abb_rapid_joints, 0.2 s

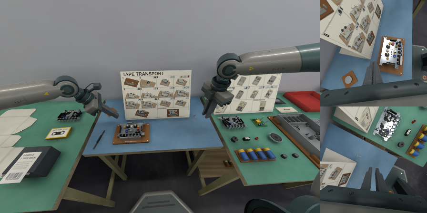R joints 121 52 -121 125 -78 75 139, 489 -273 135, -1 0 -100, -95 -30 1, 13. L joints 97 61 -103 119 -83 55 -16, 557 219 90, 16 -44 -88, -95 -32 -1, 1. Torso joints 626. Base. Camera 136 -5 555, 71 -5 -70, -7 -100 0
T_ROB_R: MoveAbsJ [120.8,51.9,-120.6,124.7,-77.5,75.4,138.6], vmax, fine, tool0;
T_ROB_R: g_MoveTo 13.3;
T_ROB_L: MoveAbsJ [97.2,60.7,-102.9,119.0,-83.3,55.2,-15.9], vmax, fine, tool0;
T_ROB_L: g_MoveTo 0.8;
Set_torso [626.2];
Set_base [0.0,0.0,0.0];

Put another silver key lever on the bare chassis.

T_ROB_R: MoveAbsJ [120.3,51.9,-120.9,124.9,-78.2,74.9,138.9], vmax, fine, tool0;
T_ROB_L: MoveAbsJ [96.3,60.4,-102.9,127.5,-83.1,55.7,-19.6], vmax, fine, tool0;
T_ROB_L: g_MoveTo 0.5;
Set_torso [631.6];
Set_base [-0.1,0.0,0.0];
